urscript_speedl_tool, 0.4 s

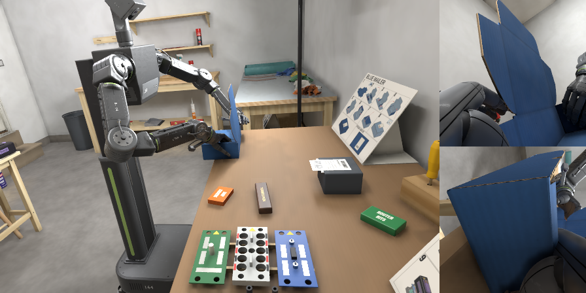R -14 476 1088, 62 78 -11, 12 4 99, 9, tips 8 25 105, 18 47 104, 2 47 104, -11 47 102, -23 47 91. L 49 448 1320, -13 48 -87, -36 80 49, 81, tips 14 9 104, 18 -84 106, 3 -89 106, -10 -90 102, -23 -87 86. Base. Camera 1360, -4 38 93, 100 10 0

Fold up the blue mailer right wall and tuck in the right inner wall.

speedl(in_tool([-0.014, 0.000, -0.015, 0.00, 0.00, 0.00]), a=5) # right
rq_move(173) # right
set_thumb([0.007, -0.017, -0.002]) # right
set_index([0.000, 0.024, 0.001]) # right
set_middle([0.000, 0.022, 0.001]) # right
set_ring([0.000, 0.024, 0.000]) # right
set_little([0.000, 0.025, 0.002]) # right
speedl(in_tool([-0.001, 0.000, 0.000, 0.00, 0.00, 0.00]), a=5) # left
rq_move(0) # left
set_thumb([-0.002, -0.006, 0.004]) # left
set_index([0.001, -0.008, -0.001]) # left
set_middle([0.000, 0.000, 0.000]) # left
set_ring([0.000, 0.000, 0.000]) # left
set_little([0.000, 0.000, 0.000]) # left
set_base([0.000, 0.000, 0.000])
